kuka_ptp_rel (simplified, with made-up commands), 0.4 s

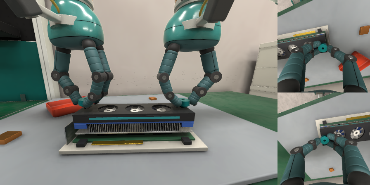R joints 108 58 -61 128 -81 97 -170, 375 -96 91, 1 0 -100, 8 100 0, 15, tips 0 -16 145, 12 17 146, -12 15 146. L joints 116 62 -71 129 -78 89 170, 374 97 93, 0 0 -100, 23 97 0, 15, tips 0 16 145, 12 -16 147, -12 -16 146. Torso joints 383. Base. Camera 189 -2 140, 98 -2 -21, -2 -100 0

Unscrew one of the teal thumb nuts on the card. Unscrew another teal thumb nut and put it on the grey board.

R: PTP_REL {A1 -0.27, A2 -0.01, A3 -0.25, A4 -0.04, A5 -0.41, A6 -0.24, A7 1.40}
R: GRIP(16.7)
R: SET_thumb({thumb_x 0.0, thumb_y -7.8, thumb_z 2.2})
R: SET_index({index_x 0.0, index_y 7.2, index_z 2.0})
R: SET_middle({middle_x 0.0, middle_y 5.6, middle_z 1.7})
L: PTP_REL {A1 -0.03, A2 -0.03, A3 0.01, A4 -0.09, A5 -0.01, A6 0.02, A7 -0.07}
L: GRIP(0.2)
